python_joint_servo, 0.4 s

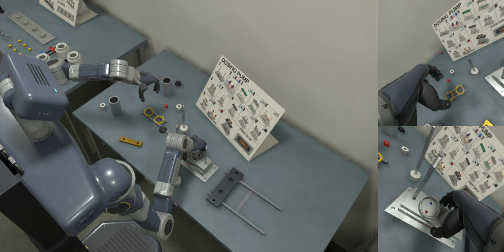R joints 32 20 -55 97 3 -77 26, 503 -119 927, -4 2 -100, 100 2 -4, 69, tips 15 5 124, 21 88 126, 4 89 125, -13 89 122, -27 91 109. L joints 43 75 -78 106 47 -85 56, 521 144 1100, -1 0 -100, -100 2 1, 62, tips 15 -8 125, 24 -85 125, 7 -85 125, -10 -41 66, -22 -39 59. Torso joints 691. Base. Camera -69 -629 2123, 45 41 -79, 67 -74 0
right.servo_j([0.550, 0.353, -0.958, 1.699, 0.053, -1.338, 0.452])
right.gripper.move(0.069)
right.move_thumb(0.015, 0.005, 0.124)
right.move_index(0.021, 0.088, 0.126)
right.move_middle(0.004, 0.089, 0.125)
right.move_ring(-0.013, 0.089, 0.122)
right.move_little(-0.027, 0.091, 0.109)
left.servo_j([0.745, 1.301, -1.368, 1.847, 0.816, -1.482, 0.981])
left.gripper.move(0.062)
left.move_thumb(0.015, -0.008, 0.125)
left.move_index(0.024, -0.085, 0.125)
left.move_middle(0.007, -0.085, 0.125)
left.move_ring(-0.010, -0.041, 0.066)
left.move_little(-0.022, -0.039, 0.059)
torso.move(0.691)
base.move(0.000, 0.000, 0.000)

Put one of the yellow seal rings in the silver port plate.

right.servo_j([0.484, 0.520, -0.893, 1.726, 0.153, -1.485, 0.485])
right.gripper.move(0.068)
right.move_ring(-0.013, 0.090, 0.122)
right.move_little(-0.027, 0.092, 0.109)
left.servo_j([0.870, 1.152, -1.531, 1.742, 0.678, -1.247, 0.880])
left.gripper.move(0.061)
